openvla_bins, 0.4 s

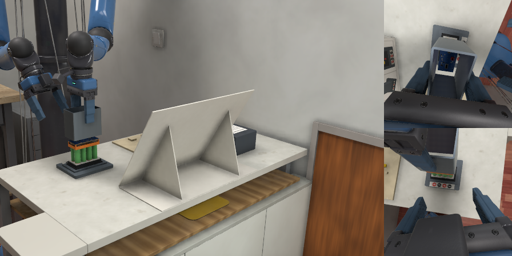R -442 -51 1373, 45 89 3, -46 26 -85, 94. L -338 -36 1340, -4 95 31, -70 -25 67, 62. Base. Camera 562, 4 -95 -31

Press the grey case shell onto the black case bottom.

128 128 128 128 128 128 255 127 143 133 128 128 128 143 128 128 128
